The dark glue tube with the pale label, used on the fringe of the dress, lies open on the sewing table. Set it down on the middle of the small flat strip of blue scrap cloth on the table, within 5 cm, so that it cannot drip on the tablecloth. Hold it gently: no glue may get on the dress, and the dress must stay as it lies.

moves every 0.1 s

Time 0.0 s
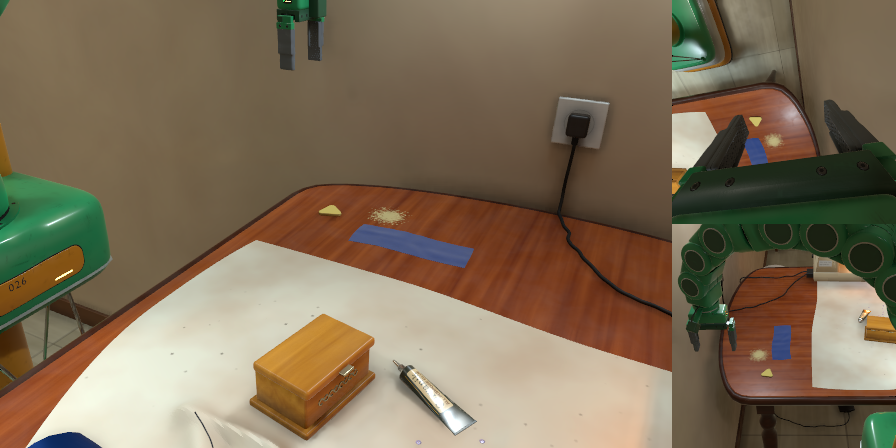C526 R481557544499600500546501589094e437456506

hold
R502501493
R505503481500501500494
R509505467500503500500
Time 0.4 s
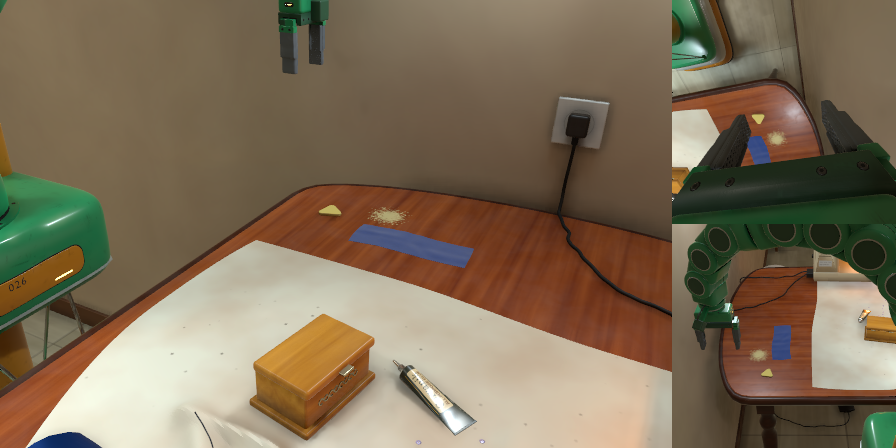C526 R483558538499600500547500588088e438455504

R511507456500504500497
R511509449500504500500
R512510448499504500496
R513509449499505500500
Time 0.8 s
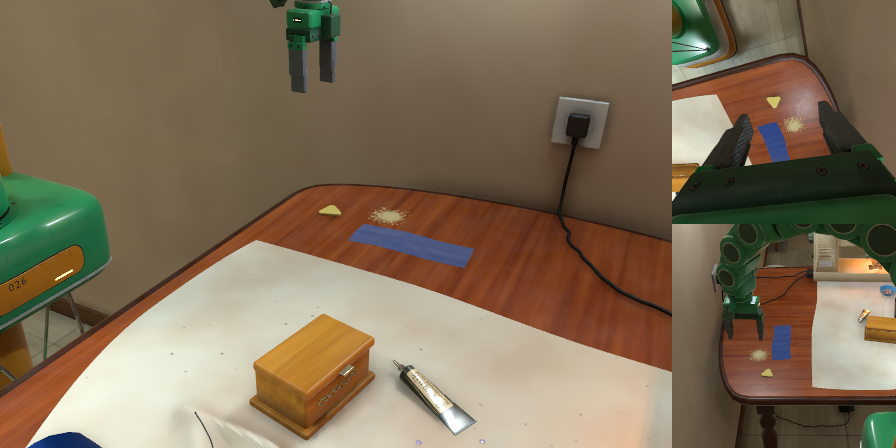C526 R488562516499600500553500585081e442454490

R512509448499505500496
R513509448499504500500
R513509448499504500497
R513509447499504500500
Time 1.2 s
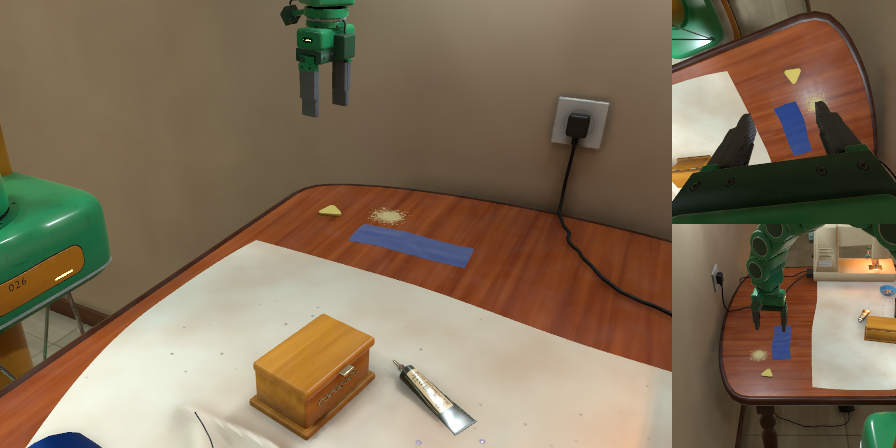C526 R494566494499600500559500581074e447454475

R512510448499504500496
R512510448499505499500
R513510448499505499496
R513510448499504500500e513506461
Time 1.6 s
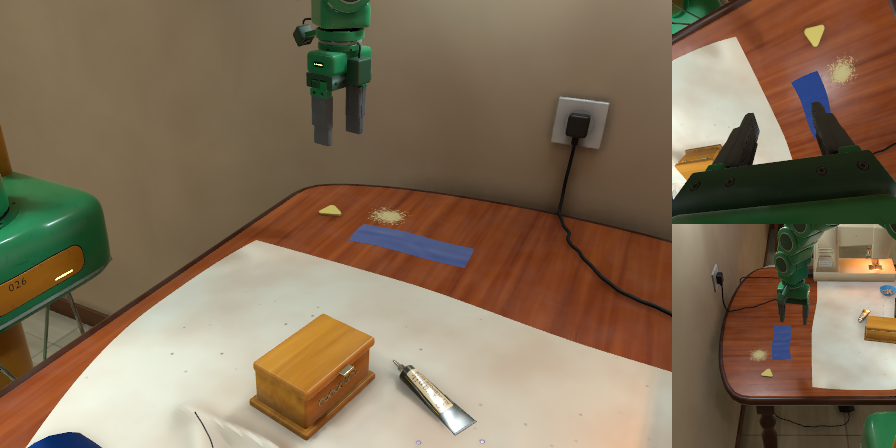C526 R499571471499600500564500577066e452456459

R513510448499504500496e513507460
R513510448500504500500e512508464
R513511448499504500497e511508465
R512512448499505499500e511509465
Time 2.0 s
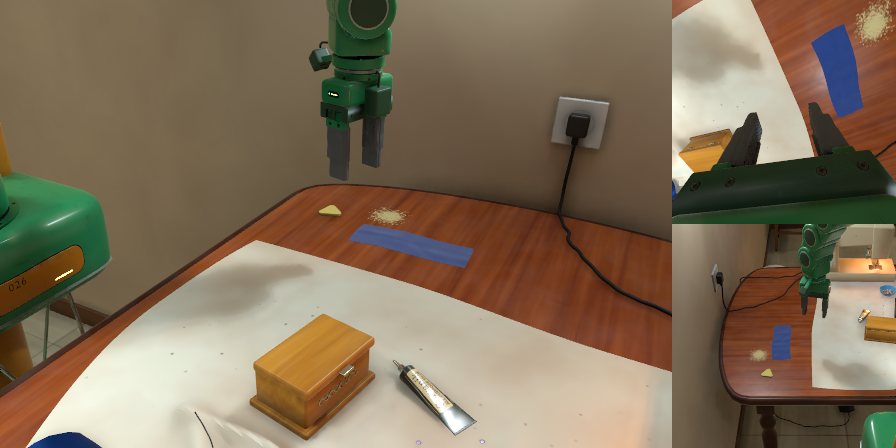C526 R505576449499600501569500573059e458460442

R512512448499505499496e510510465
R512513448499504500500
R513514449499504500496
R513514449499505500500
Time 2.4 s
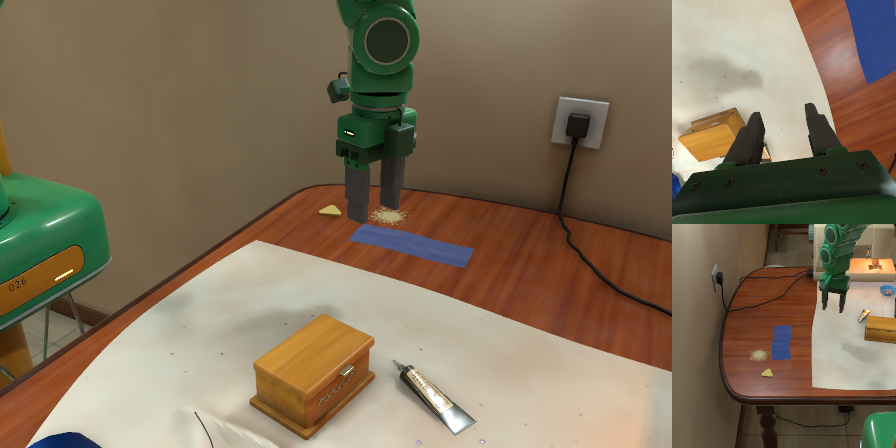C526 R511582427499600501573500568051e463465425

R512515448499505499497
R511516449499504499500
R511518450499504500500
R511520451499504500500
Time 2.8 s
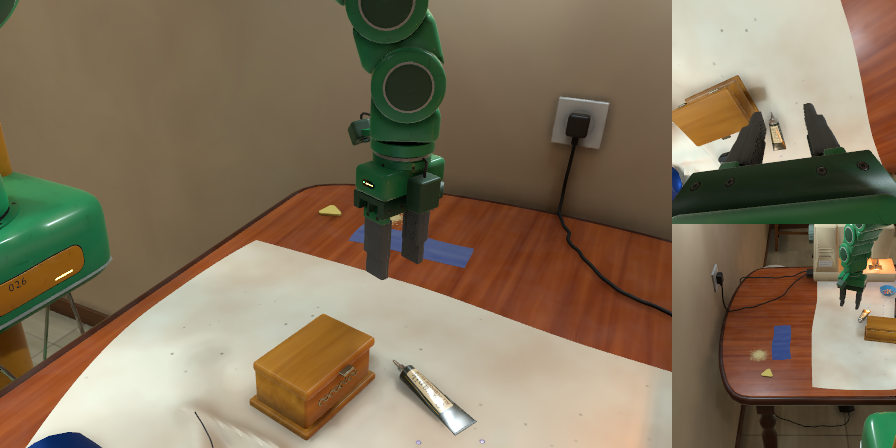C526 R516589405499600501578500563048e468472410

R511521451499504499500
R510523457499503499500
R508524465499502500500
R506521475
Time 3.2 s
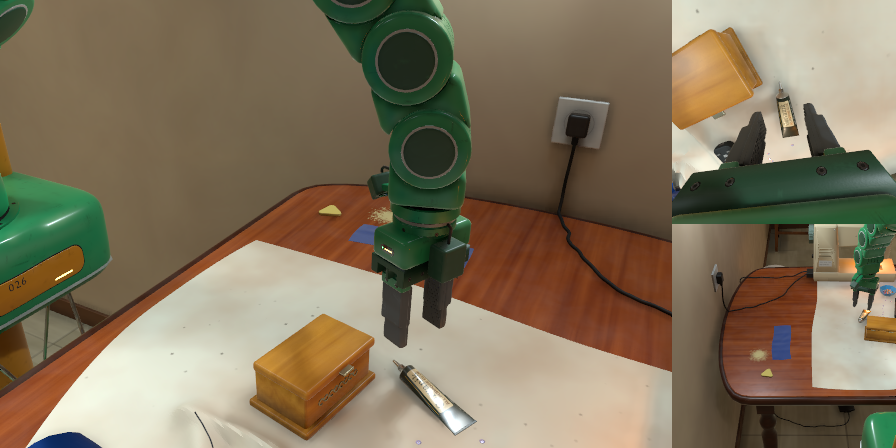C526 R520599388500600501580500560048e473482397

R504518484
R501515492
R500510497
hold
